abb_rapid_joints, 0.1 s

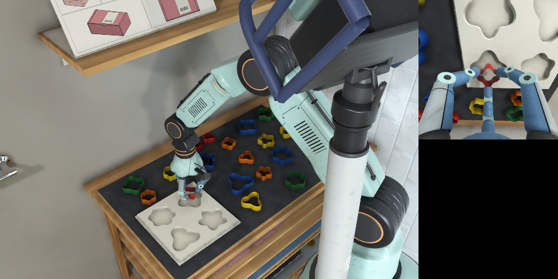R joints -14 36 100 -2 40 -46, 490 123 923, -2 -1 -100, 48 88 -2, 36, tips 0 -26 147, 22 13 147, -23 13 146. Torso joints 312. Base. Camera -254 628 1823, 62 -49 -62, -64 -77 -3
MoveAbsJ [-13.9,36.1,100.2,-2.0,40.1,-46.0], vmax, fine, tool0;
g_MoveTo 35.8;
Set_thumb [0.0,-25.6,146.7];
Set_index [21.8,13.2,146.6];
Set_middle [-23.2,13.2,146.4];
Set_torso [312.5];
Set_base [0.0,0.0,0.0];

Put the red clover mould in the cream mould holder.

MoveAbsJ [-13.9,37.2,100.3,-2.1,38.9,-45.9], vmax, fine, tool0;
g_MoveTo 21.1;
Set_thumb [0.0,-22.8,145.8];
Set_index [17.2,11.9,145.4];
Set_middle [-17.8,9.9,144.4];
Set_base [-0.2,0.0,0.0];
